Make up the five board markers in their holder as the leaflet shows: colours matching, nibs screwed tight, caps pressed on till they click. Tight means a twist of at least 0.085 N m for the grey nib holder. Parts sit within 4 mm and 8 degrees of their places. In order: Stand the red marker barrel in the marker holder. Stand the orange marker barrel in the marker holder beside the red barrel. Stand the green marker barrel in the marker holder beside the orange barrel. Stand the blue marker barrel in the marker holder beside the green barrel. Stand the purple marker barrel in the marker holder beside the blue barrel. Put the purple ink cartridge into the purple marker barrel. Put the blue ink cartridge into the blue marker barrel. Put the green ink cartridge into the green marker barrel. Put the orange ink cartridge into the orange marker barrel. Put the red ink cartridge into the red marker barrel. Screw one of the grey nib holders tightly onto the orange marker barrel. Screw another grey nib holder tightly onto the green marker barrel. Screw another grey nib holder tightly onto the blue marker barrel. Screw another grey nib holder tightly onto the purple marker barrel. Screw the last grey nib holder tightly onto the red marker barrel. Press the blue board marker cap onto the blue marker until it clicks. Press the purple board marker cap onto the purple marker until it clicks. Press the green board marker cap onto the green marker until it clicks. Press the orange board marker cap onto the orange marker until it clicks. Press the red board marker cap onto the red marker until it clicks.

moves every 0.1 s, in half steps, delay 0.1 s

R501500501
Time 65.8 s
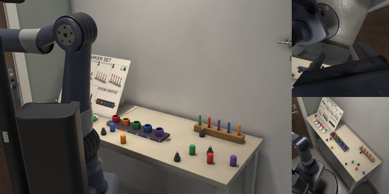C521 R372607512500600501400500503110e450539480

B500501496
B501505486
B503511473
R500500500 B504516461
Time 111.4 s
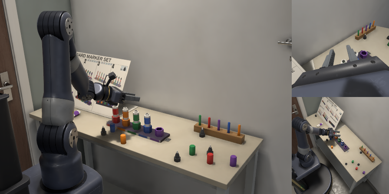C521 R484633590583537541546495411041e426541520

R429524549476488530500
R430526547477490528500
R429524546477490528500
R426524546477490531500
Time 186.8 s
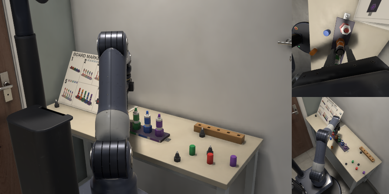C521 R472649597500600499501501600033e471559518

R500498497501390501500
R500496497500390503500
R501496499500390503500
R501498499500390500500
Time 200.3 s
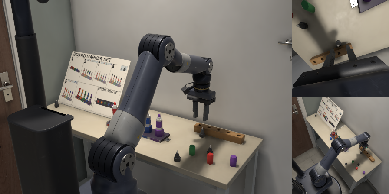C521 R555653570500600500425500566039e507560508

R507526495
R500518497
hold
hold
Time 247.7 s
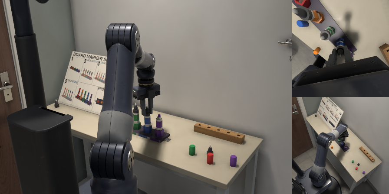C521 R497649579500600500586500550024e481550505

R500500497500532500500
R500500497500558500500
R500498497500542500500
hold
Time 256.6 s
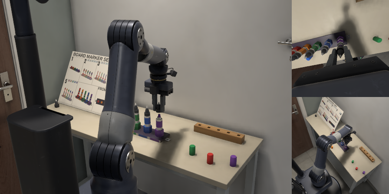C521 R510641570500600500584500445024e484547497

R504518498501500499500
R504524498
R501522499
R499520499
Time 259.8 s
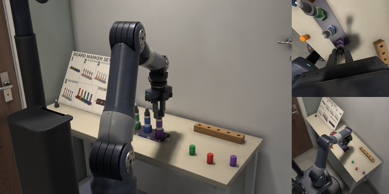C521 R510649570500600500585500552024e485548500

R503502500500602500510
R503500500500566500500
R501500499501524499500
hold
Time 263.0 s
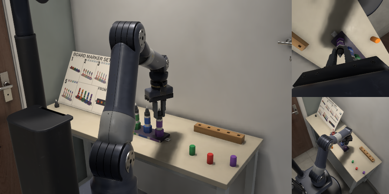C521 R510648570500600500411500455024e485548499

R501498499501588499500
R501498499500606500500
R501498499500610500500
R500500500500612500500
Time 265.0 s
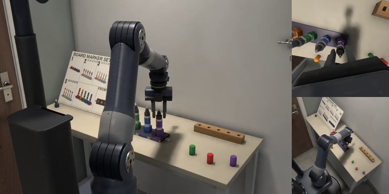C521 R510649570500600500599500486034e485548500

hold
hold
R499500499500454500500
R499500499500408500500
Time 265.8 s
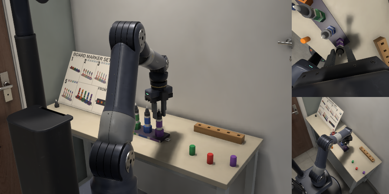C521 R510648570500600500577500564034e485548499

R500500497500392500500
R501498499501390501500
R501498499501390501500
R500498497500392500500
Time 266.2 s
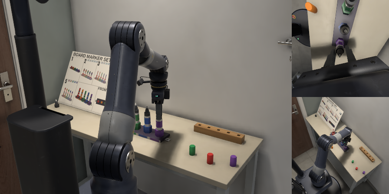C521 R510648570500600500505500600034e485548499

R500498497500390500500
R500498500500390500500
R501498499500392500500
R500500497500392500500
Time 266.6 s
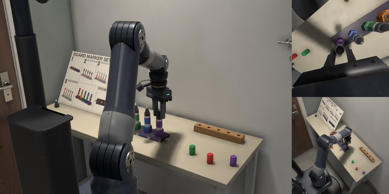C521 R510648570500600500430500571034e485548499

R500500497500390500500
R500498497500392500500
R501498499500392500500
R501498499500392500500
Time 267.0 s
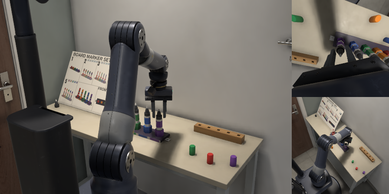C521 R510648570501600500400501497034e484548499

R501498499500390500500
R499498499501390501500
R499500499501390501500
R500500497500398500500
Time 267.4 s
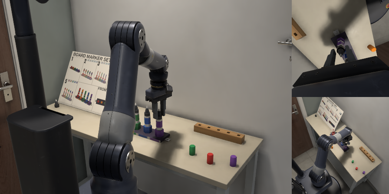C521 R510648570500600501435500424034e485548499

R501498499500438500500
R501498499500478500500
hold
R500500497500500500467
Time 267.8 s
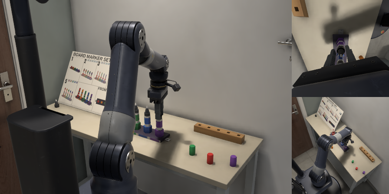C521 R510648570500600500468500405034e485548499

hold
hold
hold
R501498499500508500500
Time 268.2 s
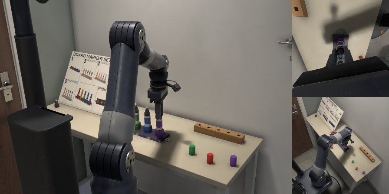C521 R510648570500600500468500405024e485548499

R501498499500546500500
R499498499500586500500
R499498499500604500500
R500498500500608500500
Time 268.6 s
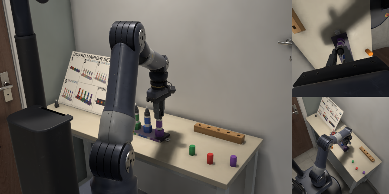C521 R510648570500600500431500428024e485548499

R501500499500610500500
R501500499500610500500
R500500500500608500500
R500500500500608500500
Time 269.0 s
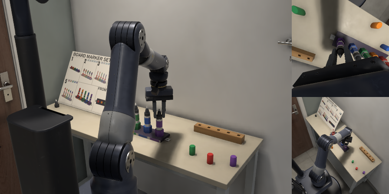C521 R510648570500600500400500502024e485548500

R500500500501608499500
R501500499501608499500
R501500499501608499500
R501500499500608500500
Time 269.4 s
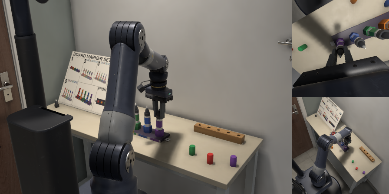C521 R510648570500600500433501574024e485548500

R500500500500608500500
R500500500501610499500
R500500500501610499500
R501500499503608500500
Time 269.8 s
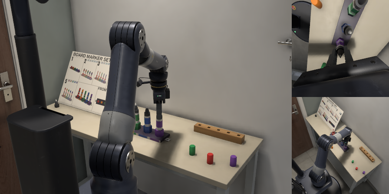C521 R510649570500600499510501600024e485548500

R501500499503608500500
R500500500501600499500
R500500500501564499500
hold
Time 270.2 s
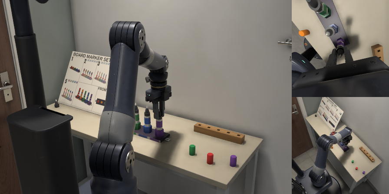C521 R510649570500600500575500566024e485548500

R501500499500504500500
hold
hold
R501500499500532500500
R501500499500558500500
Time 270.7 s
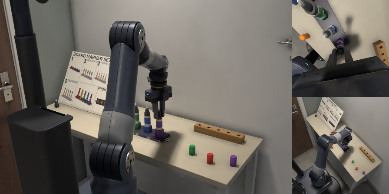C521 R510649570500600500578500563024e485548500

R501498499500542500500
hold
hold
R501498499501502499515
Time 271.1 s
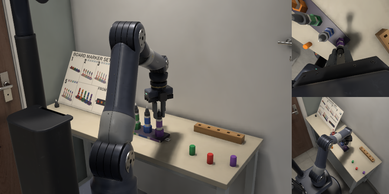C521 R510649569500600500592500540024e485548500

hold
hold
hold
hold
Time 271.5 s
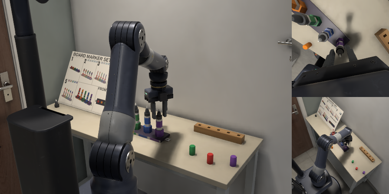C521 R510649570501600500592499539039e485548499

hold
R500484500
R499466499
R497452500500496500500
R493446502500490500500
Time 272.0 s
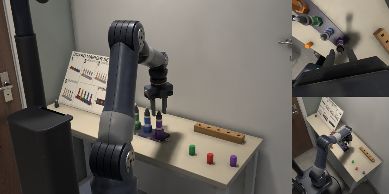C521 R510644570501600500592499539039e484547498

R482456508500478500500
R469474513500464500500
R452486524499440501500
R435490533499420501500
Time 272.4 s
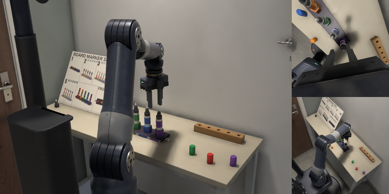C521 R505636572501600500581499559039e482546496

R423492541501408501500
R417490541501402501500
R414490541501396501500
R417490541500398500500
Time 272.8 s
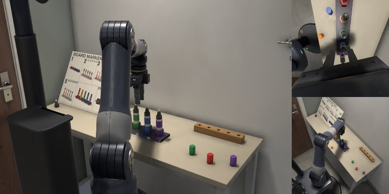C521 R487634581501600500523500597039e477548500

R424492539499406501500
R434494534500418503500
R452494524501442501500
R472494513501466501500
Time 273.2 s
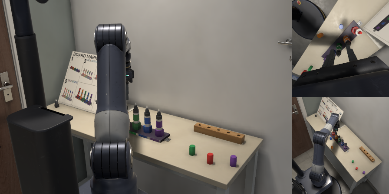C521 R471633590500600500458500591039e471551507

R487498505501484501500
hold
hold
R503498497500500500500
hold
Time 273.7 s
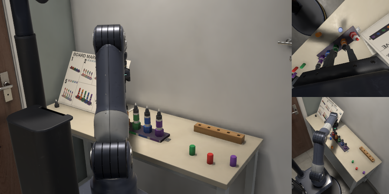C521 R469633591500600500448500585039e470552508

hold
R500498497 B500506500
B500517500
B500529500
B500540500
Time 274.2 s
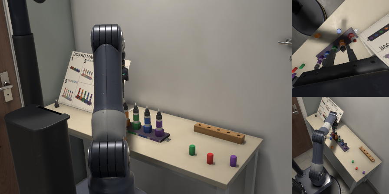C521 R465632594500600501448499585039e467552510

B500548501
B501556501
B501561500
B500564500
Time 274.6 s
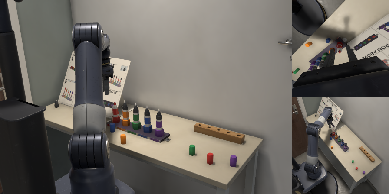C521 R447632607500600500448500585039e451552523

B500565501
B500564501
B500559501
B500552500
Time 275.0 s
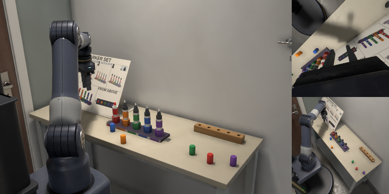C521 R424633624500600500448500585039e428552539

B501544500
B501535500
B500523501
B500512500
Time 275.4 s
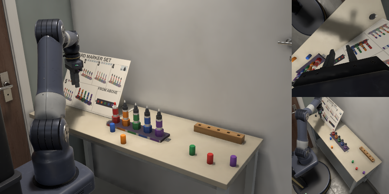C521 R410633635500600500448500585039e413552551

hold
hold
hold
hold
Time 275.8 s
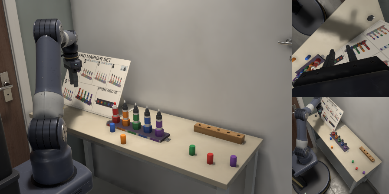C521 R409632636500600500448500585039e410551553

R492504506500492500500
R481510515500480500500
R462520533500464500500
R449530548500448500500
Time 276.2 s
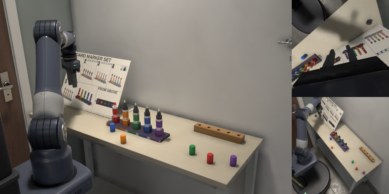C521 R405634639500600500439500579039e409553555

R438538557500438500500
R431538562501434501500
R430538563501432501500
R430540563501430501500
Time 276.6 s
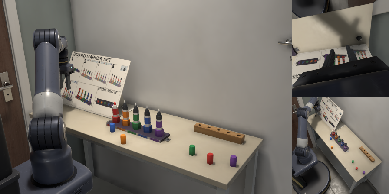C521 R391643652500600500409500542039e404563567

R434538559501436501500
R442534552501442501500
R457530539500456500500
R474528523500474500500
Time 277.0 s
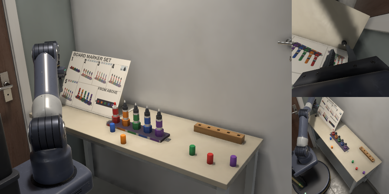C521 R377651664500600500400500497039e396579580

R485528511501486501500
R496526502
R501516499
hold
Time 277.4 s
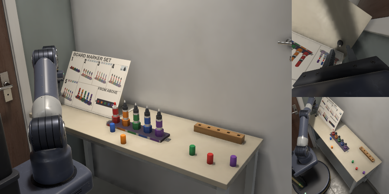C521 R375657666500600500401500488039e394586584

hold
hold
R500498497
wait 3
R500514497
R500532497
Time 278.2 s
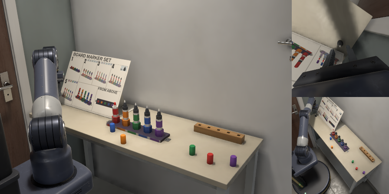C521 R375658667500600500401500488039e394586584

R501550496
R501556496
R503550497
R501536499
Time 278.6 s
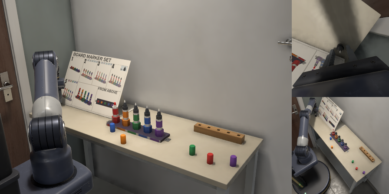C521 R375669666500600500401500488039e393588585

R501516499
hold
hold
R500498497501500499461
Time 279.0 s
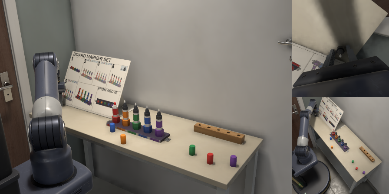C521 R375672666500600500401500488039e393590586

hold
R500496497500500500500
R501496499
hold
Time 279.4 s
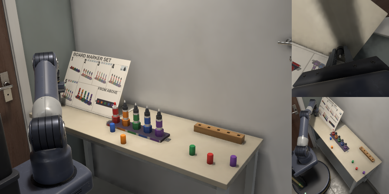C521 R375672666500600500401500488024e393590586

hold
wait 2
R500482497
R501466496500498500500
R508458491500494500500
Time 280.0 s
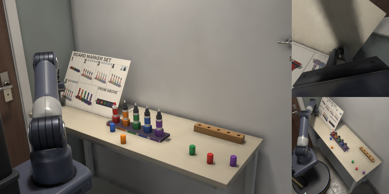C521 R375670666500600500401500488024e393590586

R519462485500486500500
R538468473500470500500
R556474459500456500500
R572472447500444500500
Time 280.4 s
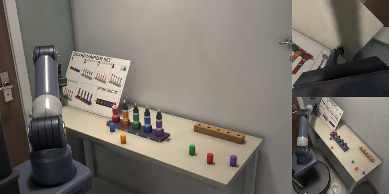C521 R381663662500600500404500472024e396582582

R583470438500436500500
R587468436500432500500
R586468435499432499500
R585468436499432499500
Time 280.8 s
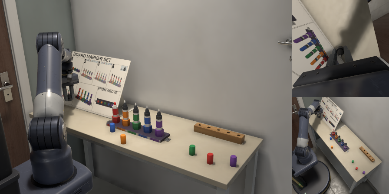C521 R399657649500600501428500430024e405567572

R586470438499432499500
R587470436500432500500
R586468438499432501500
R586468438499430499500
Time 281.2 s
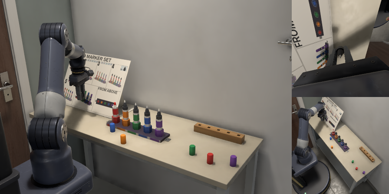C521 R418650636500600501472501404024e413556560

R586470438499430499500
R586468435500430500500
R585468436500432500500
R585470439500432500500
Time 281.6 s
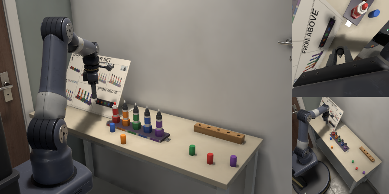C521 R437643623500600500524500403024e419549548

R585470439500432500500
R578472444500438500500
R566476451499446499500
R549488464499460499500
